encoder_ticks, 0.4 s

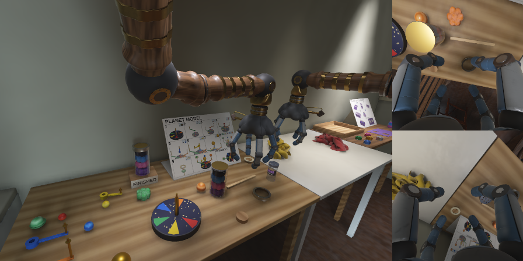R joints -101 -47 85 94 44 -85 -73, 611 -472 199, 7 -3 -100, 0 100 -3, 90, tips 0 -55 179, 55 0 179, 0 55 179, -55 0 178. L joints 1 39 -79 83 39 -92 -127, 500 -186 180, -1 2 -100, 92 -38 -2, 90, tips 0 55 179, 54 0 179, 0 -55 179, -55 0 179. Torso joints 591. Base. Camera -36 247 516, 89 -32 -33, -33 -94 4
898,1511,3015,3113,2550,1079,1220,90,0,-55,179,55,0,179,0,55,179,-55,0,178,2062,2496,1150,2989,2490,999,603,90,0,55,179,54,0,179,0,-55,179,-55,0,179,591,0,0,2048

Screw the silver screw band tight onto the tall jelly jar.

895,1505,3020,3102,2549,1090,1213,90,0,-54,179,55,0,179,0,55,179,-55,0,178,1915,2495,1183,2817,2485,1124,617,90,0,55,179,55,0,179,0,-55,179,-55,0,179,591,0,0,2048
